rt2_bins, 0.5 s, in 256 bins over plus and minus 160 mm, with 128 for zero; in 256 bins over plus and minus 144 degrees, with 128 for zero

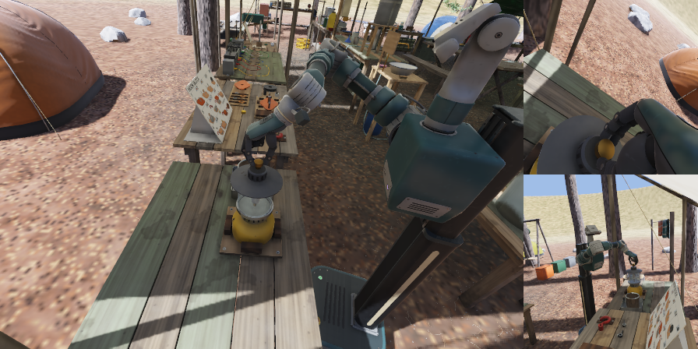R 474 101 1059, -1 6 -100, 96 28 1, 20, tips 14 25 124, 24 60 126, 7 60 126, -10 40 60, -21 40 54. Camera 329 628 1441, 19 -76 -62, -95 -30 8

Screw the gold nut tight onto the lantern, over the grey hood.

0 126 126 127 128 129 75 241 128 128 128 128 128 128 128 128 128 128 129 127 128 129 126
